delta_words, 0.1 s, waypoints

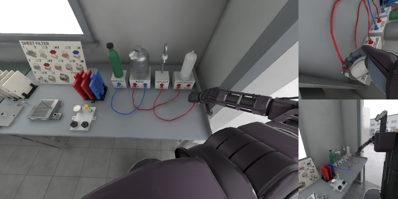R 287 588 379, 47 80 36, -86 34 38, 10, tips 12 25 104, 20 47 106, 5 48 105, -8 36 47, -18 35 43. Base. Head -22 56. Camera 1484, 0 83 55, 100 0 0

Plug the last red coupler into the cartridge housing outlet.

R left 4 down 13 away 49 tipnear 5 ccw 15 tipright 5 close 10t502520493i498488495m500490495r500500500l500500500 B500500500 E496500
